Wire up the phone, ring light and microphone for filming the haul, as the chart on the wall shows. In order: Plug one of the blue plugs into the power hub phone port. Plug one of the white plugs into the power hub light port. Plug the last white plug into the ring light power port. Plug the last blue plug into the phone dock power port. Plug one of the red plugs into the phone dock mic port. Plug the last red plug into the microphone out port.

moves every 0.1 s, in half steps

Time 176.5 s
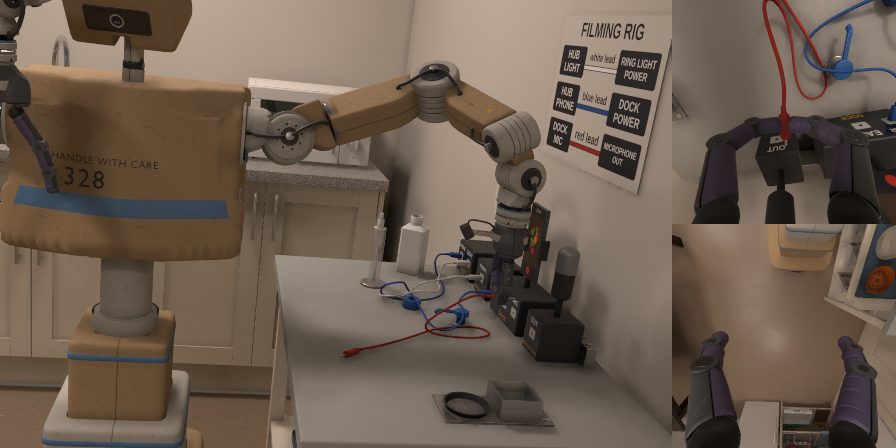C515 R395561476500600500599500513126t500426646i500574647e357496520 L586614555500600500500500600004t500511629i500490629e549526590

L514500568499466499500
L507518575500478500500
L503538576
L500550554
L500550523
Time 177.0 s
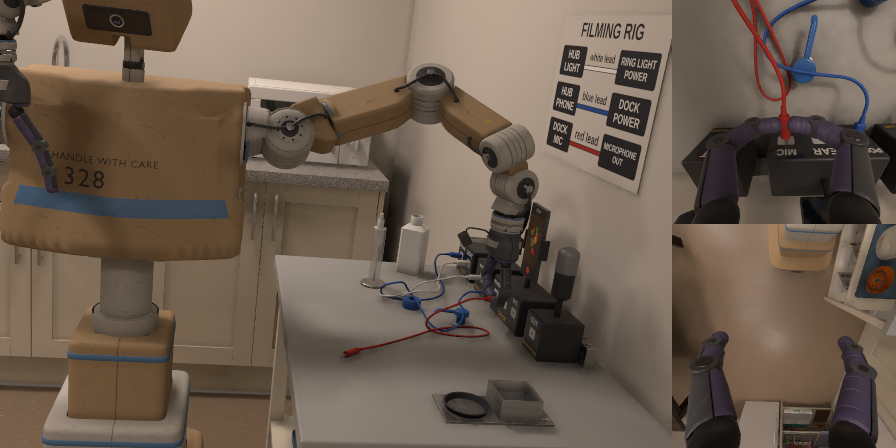C515 R395561476500600500599500513126t500426646i500574647e358496520 L588623571500600500486500599004t500511629i500490629e547528600

L499538507
L499520501
L496504501
L496498501
hold
hold
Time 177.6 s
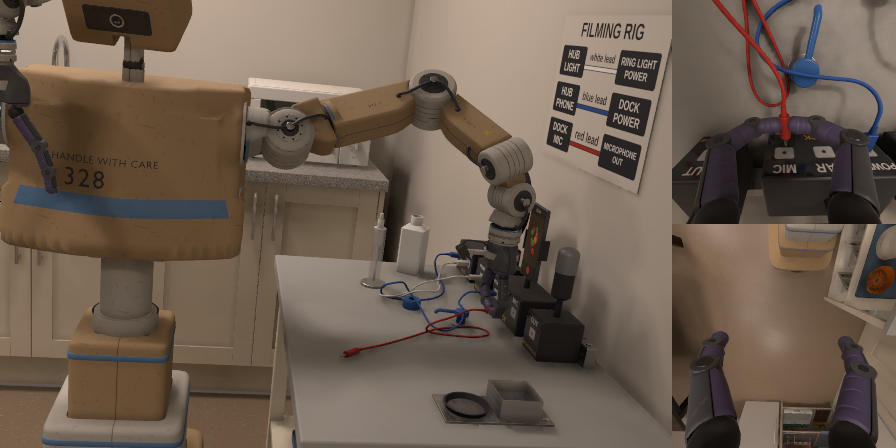C515 R395561476500600500599500513126t500426646i500574647e357496520 L588627571500600500486500599004t500511629i500490629e548531600

hold
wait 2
L504498501500504500500
L510498501499508499500
L510498501
L508496503500502500500
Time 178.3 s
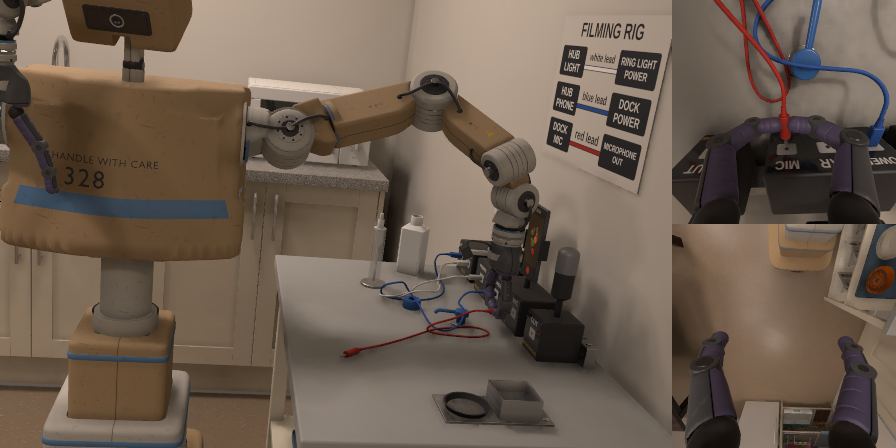C515 R395561476500600500599500513126t500426646i500574647e357496520 L590628571500600500490500600004t500511629i500490629e549532599

L506496503
L506496503
L506496503
L506496503
L506498503
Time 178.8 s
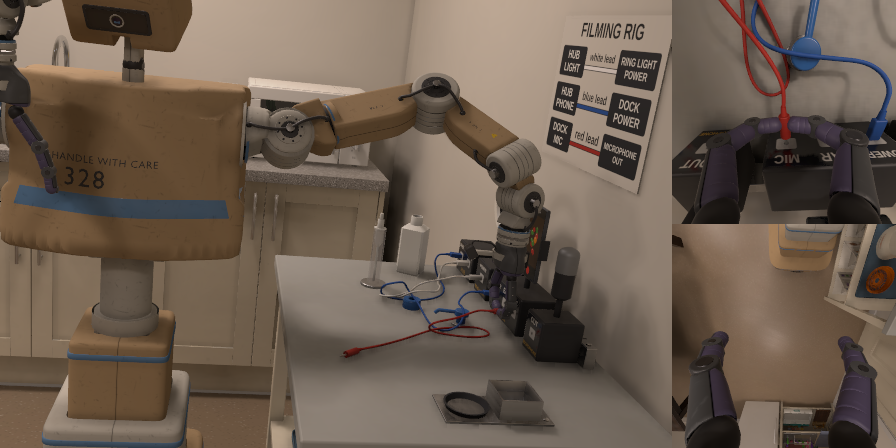C515 R395561476500600500599500513126t500426646i500574647e357496520 L592628571500600500490500600004t500511629i500490629e550532598

L508498503
L511496503
L510496504
L510496504
L513496504
